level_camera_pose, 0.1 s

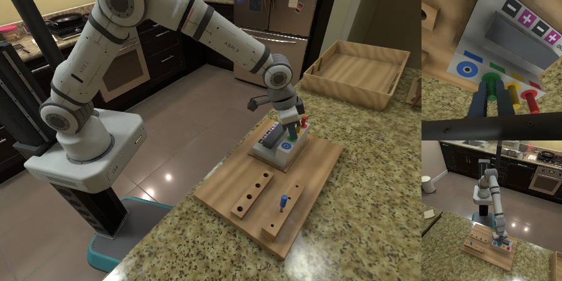R 226 473 514, 36 93 -2, 6 0 100, 12. Camera 601, -5 69 73, 100 7 0
R556618378536593498506500600012

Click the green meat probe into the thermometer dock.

R556618378535594498506500600024
